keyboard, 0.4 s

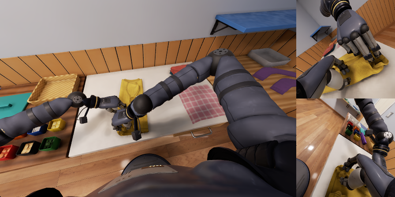R -123 488 179, 0 100 0, -100 0 1, 22, tips 15 28 125, 23 66 125, 6 66 125, -10 40 66, -21 39 60. L -159 510 284, 29 96 6, -92 29 -27, 13, tips 15 -33 124, 23 -61 125, 6 -61 125, -10 -40 66, -22 -39 59. Base. Head -11 53. Camera 1332, 0 80 60, 100 0 0

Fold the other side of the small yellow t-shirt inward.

R> a1 f10 w1 L> z5
